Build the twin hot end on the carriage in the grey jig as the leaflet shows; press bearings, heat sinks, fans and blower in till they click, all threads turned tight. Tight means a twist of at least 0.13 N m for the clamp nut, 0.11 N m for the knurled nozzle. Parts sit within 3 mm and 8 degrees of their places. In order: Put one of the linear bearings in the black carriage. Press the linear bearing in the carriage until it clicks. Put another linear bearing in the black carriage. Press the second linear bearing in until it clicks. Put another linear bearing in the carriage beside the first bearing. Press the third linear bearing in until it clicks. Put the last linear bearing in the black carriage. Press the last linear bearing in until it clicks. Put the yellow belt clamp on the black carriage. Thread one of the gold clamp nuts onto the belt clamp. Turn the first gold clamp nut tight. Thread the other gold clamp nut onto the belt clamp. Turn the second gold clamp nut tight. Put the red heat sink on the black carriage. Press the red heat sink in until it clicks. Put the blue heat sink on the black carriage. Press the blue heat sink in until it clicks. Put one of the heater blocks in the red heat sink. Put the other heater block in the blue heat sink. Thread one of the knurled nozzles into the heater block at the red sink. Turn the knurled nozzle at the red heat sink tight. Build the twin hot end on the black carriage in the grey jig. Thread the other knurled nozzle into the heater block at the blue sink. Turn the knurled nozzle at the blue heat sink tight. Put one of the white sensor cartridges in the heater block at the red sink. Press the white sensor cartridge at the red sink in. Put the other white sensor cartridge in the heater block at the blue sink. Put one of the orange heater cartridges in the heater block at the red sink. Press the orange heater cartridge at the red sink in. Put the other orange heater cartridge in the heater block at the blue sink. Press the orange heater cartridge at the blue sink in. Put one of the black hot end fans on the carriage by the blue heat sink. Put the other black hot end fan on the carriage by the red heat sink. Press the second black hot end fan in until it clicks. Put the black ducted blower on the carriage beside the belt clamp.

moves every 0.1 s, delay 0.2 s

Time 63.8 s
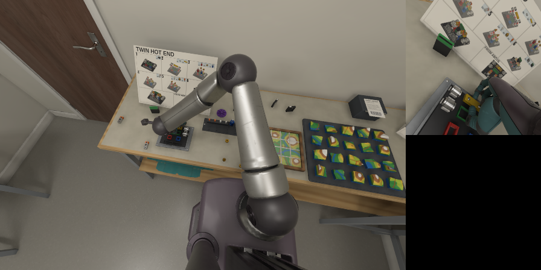C562 R468692362509600499519500598009t517530606i518562608m507545563r490543556l478542551e524578337

hold
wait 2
R501493499
R501485499t499499501
R501479499t500501501i500501500m500499503r500499502l500499501
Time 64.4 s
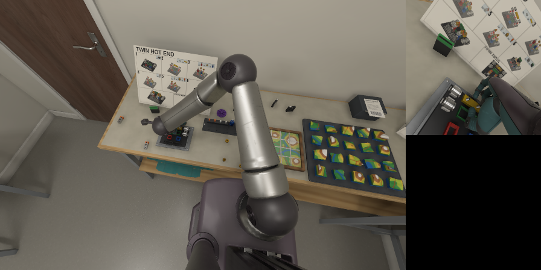C562 R468692362508600499519500598012t517527606i518564608m507545563r490543556l478542551e524578337

R501479499t500502500m500499506r500497503l501497503
R500486499r500498506l500499504
Ri499501500m500500506r500499504l500499503
Rm500500506r500500503l500501504
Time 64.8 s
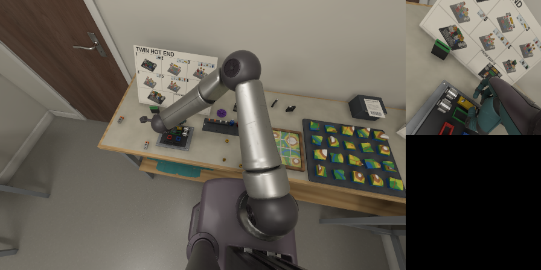C562 R469686362508600499519500598012t517528607i518564608m507544565r490542557l478541552e526574335

R501499499m500499505r500500502l501499505
Rr500500502l501499504
Rr500500502l500500501
Rt501497504i499504505r500500502
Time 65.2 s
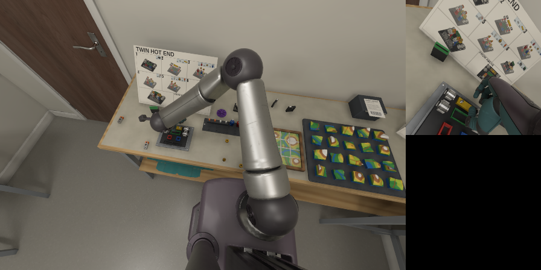C562 R468685362508600499519500598011t517529606i517565608m507544573r490541562l478540557e526573335

Rt501487514i498516515r500500502
Rt500471518i498531516r500500502
Rt501466513i499534509r500500502l501500501
Rt499471503
